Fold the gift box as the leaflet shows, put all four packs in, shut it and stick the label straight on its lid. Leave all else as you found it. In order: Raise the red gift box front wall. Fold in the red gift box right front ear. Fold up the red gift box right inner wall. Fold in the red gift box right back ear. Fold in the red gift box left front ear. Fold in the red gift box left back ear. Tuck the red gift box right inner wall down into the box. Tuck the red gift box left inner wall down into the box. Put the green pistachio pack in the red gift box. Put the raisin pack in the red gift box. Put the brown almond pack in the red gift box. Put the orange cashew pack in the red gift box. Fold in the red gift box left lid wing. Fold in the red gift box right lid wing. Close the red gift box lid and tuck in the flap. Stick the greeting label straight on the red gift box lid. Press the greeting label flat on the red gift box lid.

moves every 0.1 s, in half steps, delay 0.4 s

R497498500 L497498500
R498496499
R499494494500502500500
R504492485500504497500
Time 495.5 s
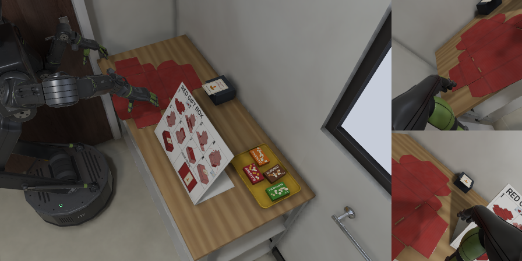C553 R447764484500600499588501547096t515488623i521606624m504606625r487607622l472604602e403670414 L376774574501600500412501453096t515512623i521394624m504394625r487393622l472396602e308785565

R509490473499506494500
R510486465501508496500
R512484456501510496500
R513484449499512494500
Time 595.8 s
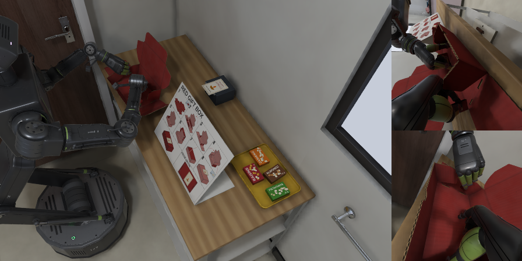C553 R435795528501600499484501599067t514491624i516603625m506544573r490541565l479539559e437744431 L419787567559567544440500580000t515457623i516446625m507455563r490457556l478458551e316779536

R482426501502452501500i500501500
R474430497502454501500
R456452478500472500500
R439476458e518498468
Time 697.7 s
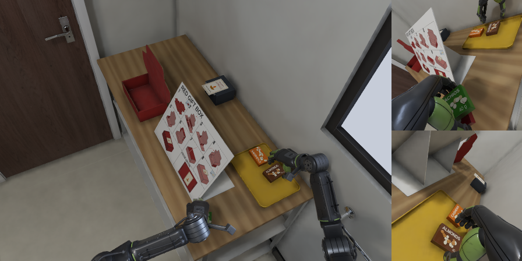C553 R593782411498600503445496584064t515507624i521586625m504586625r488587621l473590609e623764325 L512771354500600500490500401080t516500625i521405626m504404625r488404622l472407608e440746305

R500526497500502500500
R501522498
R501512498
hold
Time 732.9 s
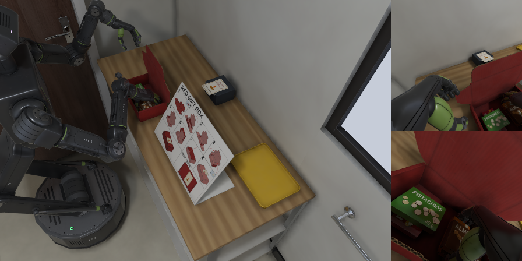C553 R448794510502600501589498545081t516498625i521595627m504593626r488594621l472593608e421767425 L429740561520590461411500455048t515485624i521422626m504421625r488421622l473419609e353758564

Rt500499500i500501500m500501500r500501500l500501500
Rt500497500i500504500m500503500r500504500l500503499
Ri500503500m500503500r500503500
hold
Ri500499500m500505500r500505500l500505498
Rm500504500
Ri500499500
hold
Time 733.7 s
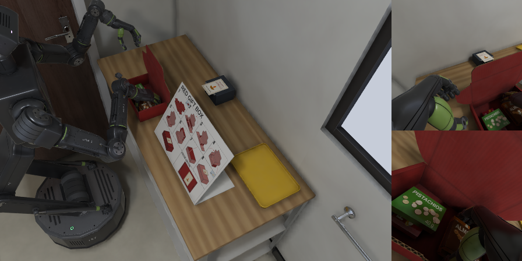C553 R448795510502600501589498545088t516495625i521599626m504596626r488597621l472596607e421767425 L429740561520590461411500455048t515485624i521422626m504421625r488421622l473419609e353758564

Rt500499500i500501500
R498494499
R498476499
R500456497i500501499
R501446498t499499500i500502499l500502499
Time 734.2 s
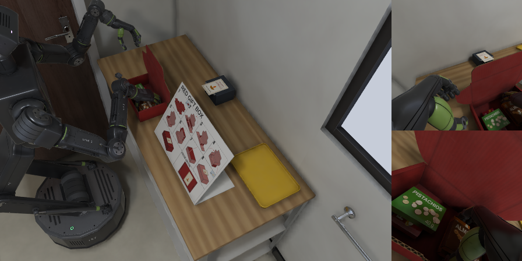C553 R448795510502600501589498545090t516494625i521598627m504600626r488602622l472599605e421767425 L429740561520590461411500455048t515485624i521422626m504421625r488421622l473419609e353758564

R500444497
R495438496e526468513
R492436494e537456509
R494458495e525468504
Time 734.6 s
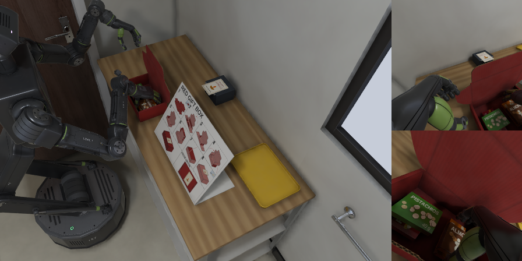C553 R448787510502600501589498545091t516493625i521599626m504600626r488602622l472599605e423765427 L429740561520590461411500455048t515485624i521422626m504421625r488421622l473419609e353758564

hold
hold
R499492494r500499500l500499501
R499454489509496495500t500511500i500488500m500489500r500488500l500490504
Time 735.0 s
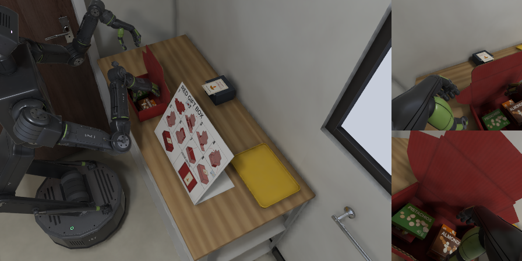C553 R447776510502600501589498545092t515493624i521600626m504600626r488602622l472601604e429758429 L429740561520590461411500455048t515485624i521422626m504421625r488421622l473419609e353758564

R498414483520492488500l500491504
R498392478527490486500t500510499i500490499m500489499r500488500l500493503
R499388479528488487500t500509499i500490499m500488499r500488500l500487501
R503390500528488491500t500511500i500489500m500488500r500488500l500486501e522468495
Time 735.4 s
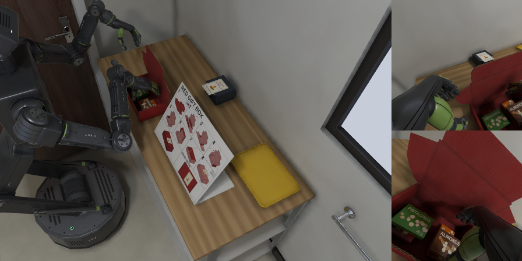C553 R447772509503600504589495546087t515495625i521597626m504598626r488598622l473597606e430757428 L429740561520590461411500455048t515485624i521422626m504421625r488421622l473419609e353758564

R508394519524490499500t500512500i500487500m500488500r500488500l500489500
R511396534522490505500t500511500i500493500m500490500r500495500
R513402544518490509500t500509500i500495500m500495500r500495500l500496500e517450542
R523420554509490518500t500503500i500497500m500497500r500496500e525424539
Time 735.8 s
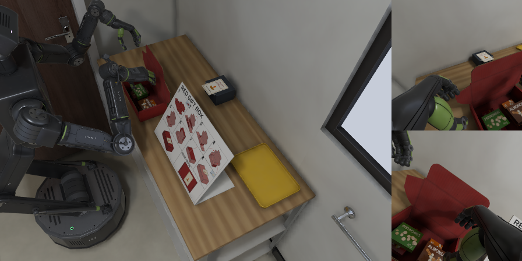C553 R448748508512596525584477550057t515509624i521581625m504581625r488581622l473581609e434752424 L429740561520590461411500455048t515485624i521422626m504421625r488421622l473419609e353758564

R535442562497494526500t500503500e528402535
R544466566489498532500m500498500l500499500e520394542
R550484566482500535500m500499500e502408558
R534494543487500523500t500504499i500498500m500499500e494444546
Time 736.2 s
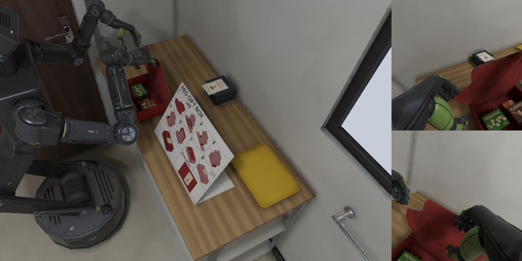C553 R452727518502593537582477553037t515521624i521573625m504573625r488573622l473575609e439740432 L429740561520590461411500455048t515485624i521422626m504421625r488421622l473419609e353758564

R512498517495500509500t500501500i500499500
Rt500499500
Ri500501500m500501500
Rt500499500
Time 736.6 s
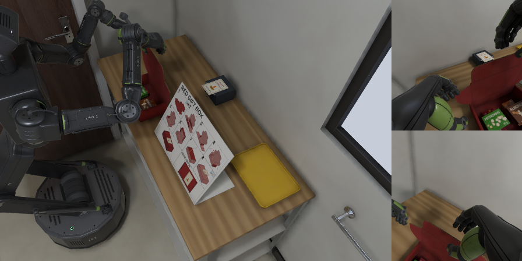C553 R460723531480594528583501556033t515523624i521571625m504571625r488572622l473574609e440721442 L429740561520590461411500455048t515485624i521422626m504421625r488421622l473419609e353758564

hold
hold
hold
hold
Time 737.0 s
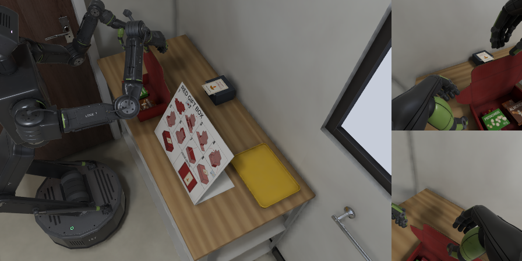C553 R460723531479594528583502556034t515522624i521571625m504571625r488572622l473574609e440720443 L429740561520590461411500455048t515485624i521422626m504421625r488421622l473419609e353758564

R492520504501498498500 L527500517493500497500e502490507
R484540510503498497500 L558502536483498492500e511482509
R488544508 L569504545480498489500
R496536502 L569508542482500488500
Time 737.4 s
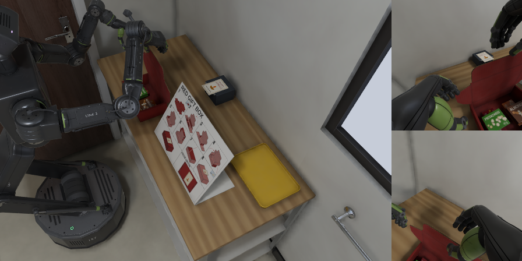C553 R460723532479594528583502556034t515522624i521571625m504572625r488572622l473574609e440720443 L429740561520590461411500455048t515485624i521422626m504421625r488421622l473419609e353758564

R500532497 L567510538479498485500
R498532496 L557516531474498484500
R498532496 L537532515470498483500
R500530497 L518548497468500482500
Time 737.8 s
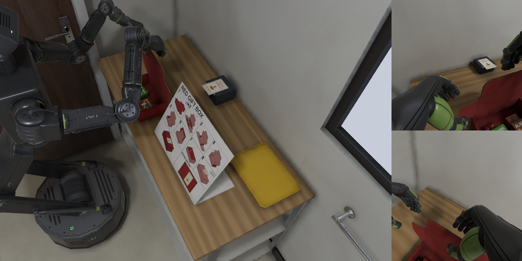C553 R458732534480594528583500556034t515522624i521571625m504572625r488572622l473574609e439727442 L443741570525582449411500455048t515485624i521422626m504421625r488421622l473419609e357755565

R500518497 L507554488468500482500
L503546490473498483500
L501526493485498490500
hold
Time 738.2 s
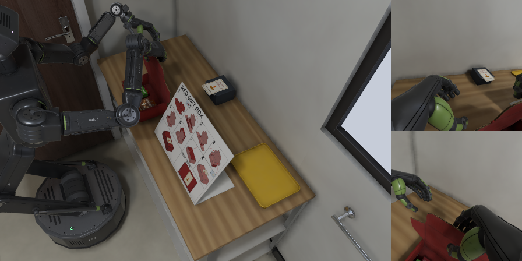C553 R458739534480594528583500556034t515522624i521571625m504572625r488572622l473574609e439731440 L453748573534566433411500455048t515485624i521422626m504421625r488421622l473419609e360758560

hold
L500498497500500500500
hold
hold
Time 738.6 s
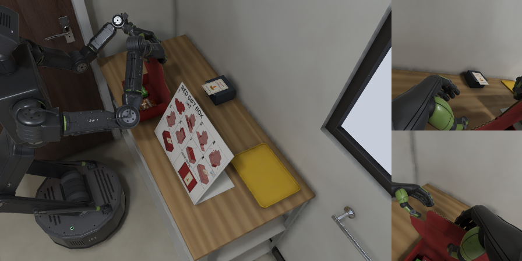C553 R458740534480594528583500556034t515522624i521571625m504572625r488572622l473574609e439732440 L453754572539553425411500454048t515485624i521422626m504421625r488421622l473419609e358763556

hold
R497496497
hold
R498496496
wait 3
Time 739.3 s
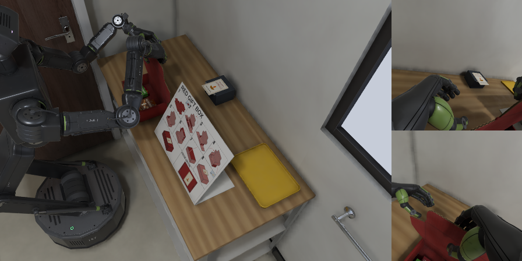C553 R458740534480594528583500556034t515522624i521571625m504572625r488572622l473574609e438732440 L454754572539553425411500454048t515485624i521422626m504421625r488421622l473419609e358763556

Rt500504500i500496500m500496500r500495500l500495500
hold
Rt500504500i500495500m500496500r500495500l500495500
Rt500504500i500495500m500496500r500495500l500495500
Ri500495500m500496500r500495500l500495500
Rt500503500i500495500m500496500r500495500l500495500
Rt500504500i500495500m500495500r500495500l500495500
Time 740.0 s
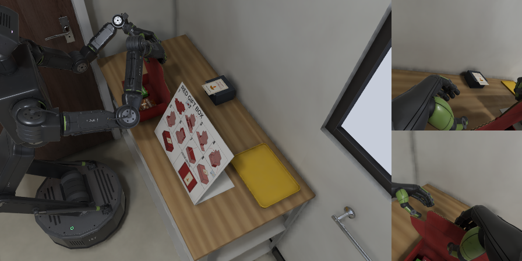C553 R458740533480594528583500556027t515526624i521568625m504568625r488567622l473570609e439732440 L454754572539553425411500454048t515485624i521422626m504421625r488421622l473419609e358763556

Ri500495500m500495500r500495500l500495500
Rt500504500i500495500m500495500r500495500l500495500
Rt500504500i500495500m500495500r500495500l500495500
Rt500504500i500495500m500495500r500495500l500495500
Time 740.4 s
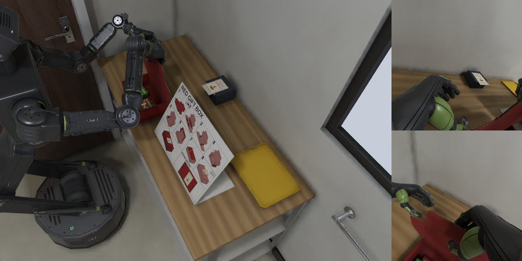C553 R458740533480594528583500556018t515529624i521562625m504564625r488561622l473564609e439732440 L454754572539553425411500454048t515485624i521422626m504421625r488421622l473419609e358763556

Rt500504500i500494500m500495500r500495500l500495500
Rt500504500i500495500m500495500l500496500
Rt500504500i500497499m500496500
Rt500505498i499495498m500499499r500496500l500495500
